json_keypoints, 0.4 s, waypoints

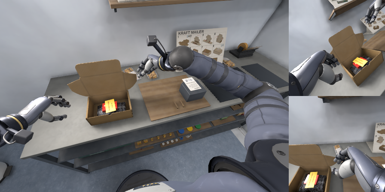R 537 -116 1086, 19 62 -77, 95 -30 -1, 20, tips 15 29 125, 21 64 126, 4 64 125, -13 65 121, -28 67 109. L 453 224 1028, 32 -31 -89, -86 29 -41, 29, tips 15 -25 124, 21 -68 126, 4 -69 125, -12 -68 122, -28 -71 109. Base. Head -16 50. Camera 124 -21 1421, 62 -17 -77, -27 -96 0
{"right": {"points": [514.6, -189.8, 1178.0, 517.9, -110.0, 1086.3, 555.9, -121.8, 1086.0], "thumb": [15.3, 29.4, 124.6], "index": [21.0, 64.3, 125.6], "middle": [3.6, 64.2, 125.0], "ring": [-12.7, 64.9, 121.1], "little": [-27.7, 67.1, 109.3]}, "left": {"points": [414.5, 261.7, 1134.9, 432.3, 231.2, 1017.7, 474.3, 217.2, 1037.8], "thumb": [14.8, -24.6, 124.2], "index": [20.7, -67.7, 125.6], "middle": [4.0, -68.7, 125.3], "ring": [-12.3, -68.4, 122.0], "little": [-27.6, -70.8, 109.4]}, "base": [0.0, 0.0, 0.000], "head": [-0.273, 0.875]}

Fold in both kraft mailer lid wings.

{"right": {"points": [539.1, -187.4, 1178.4, 540.3, -106.9, 1086.5, 583.2, -120.3, 1086.4], "thumb": [15.4, 27.3, 124.6], "index": [21.0, 66.3, 125.6], "middle": [3.6, 66.1, 125.1], "ring": [-12.7, 66.7, 121.1], "little": [-27.8, 69.0, 109.3]}, "left": {"points": [472.7, 283.9, 1154.8, 484.6, 235.3, 1044.3, 518.4, 231.8, 1055.2], "thumb": [15.6, -31.4, 122.8], "index": [20.7, -63.9, 124.7], "middle": [4.0, -65.7, 125.0], "ring": [-12.4, -67.5, 122.0], "little": [-27.6, -69.8, 109.4]}, "base": [-0.1, 0.0, 0.000], "head": [-0.271, 0.875]}
